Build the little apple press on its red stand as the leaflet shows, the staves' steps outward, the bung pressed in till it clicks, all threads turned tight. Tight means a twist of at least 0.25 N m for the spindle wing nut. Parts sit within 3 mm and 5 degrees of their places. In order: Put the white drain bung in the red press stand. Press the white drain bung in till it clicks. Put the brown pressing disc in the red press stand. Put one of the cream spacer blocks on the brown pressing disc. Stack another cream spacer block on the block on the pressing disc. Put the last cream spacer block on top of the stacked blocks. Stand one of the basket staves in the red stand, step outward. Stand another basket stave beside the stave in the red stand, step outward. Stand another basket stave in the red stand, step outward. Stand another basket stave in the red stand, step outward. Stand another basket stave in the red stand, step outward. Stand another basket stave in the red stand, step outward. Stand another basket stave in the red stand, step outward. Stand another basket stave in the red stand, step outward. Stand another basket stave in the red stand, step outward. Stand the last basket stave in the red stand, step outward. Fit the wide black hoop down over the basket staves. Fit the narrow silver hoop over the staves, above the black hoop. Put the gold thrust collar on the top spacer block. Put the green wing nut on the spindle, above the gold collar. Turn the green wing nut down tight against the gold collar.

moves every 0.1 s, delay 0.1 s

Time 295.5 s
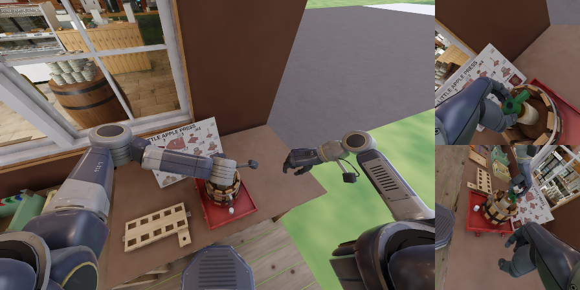C550 R577633327501600506403500523014t515526624i515567625m507543574r490540566l478539560e618596248 L505639330503600501502501400023t517473624i523433625m506438624r490458556l478458550e426574312

L497502500500526500500
L497502499500517500500
L497502499500509500500
L497502499500504500500t498480494m500505499
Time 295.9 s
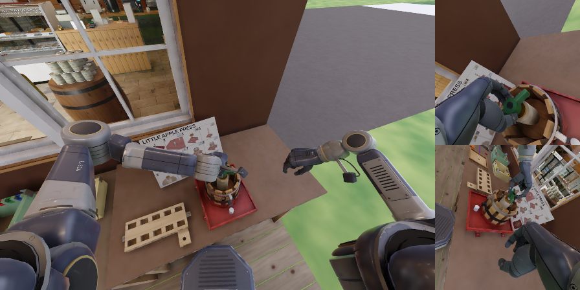C550 R577633327501600506403500523014t515526624i515567625m507543574r490540566l478539560e618596248 L505639331504600500475501403023t517473624i523433625m506438624r490458556l478458550e419570310

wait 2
L497503498t498488497i499509498m500503499
Lt500498500i500502500m500501500
Lt500501500i500499500m500499500
Lt500503500i500498500m500497500
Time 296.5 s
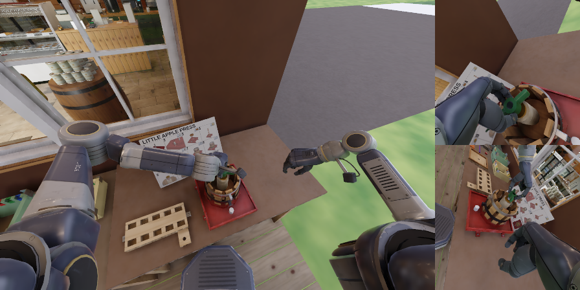C550 R577633327501600506403500523014t515526624i515567625m507543574r490540566l478539560e619596248 L504639331504600500474501404025t517474624i524431626m506437625r490458556l478458550e418570310

Lt500504500i499497500m500496500
L499498499t500506500i499495500m500491500r500501502l500501501
L499490499t499505500i500495499r500503503l501503503
L499482499i501498499m500494500r500502506l500501504
